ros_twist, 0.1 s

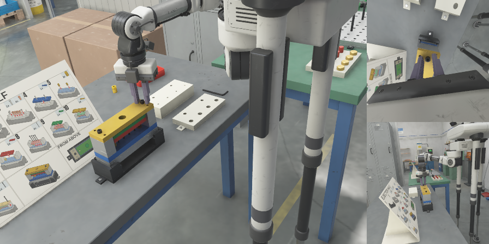R 554 71 161, 0 -1 -100, -90 -44 0, 21. Base. Camera -157 702 698, 55 -62 -56, -79 -61 -10

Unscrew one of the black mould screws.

twist: {linear: {x: 0.000, y: 0.000, z: 0.000}, angular: {x: -0.01, y: 0.00, z: -2.24}}
gripper: {position: 0.021}
cmd_vel: {linear: {x: 0.000, y: 0.000}, angular: {z: 0.00}}
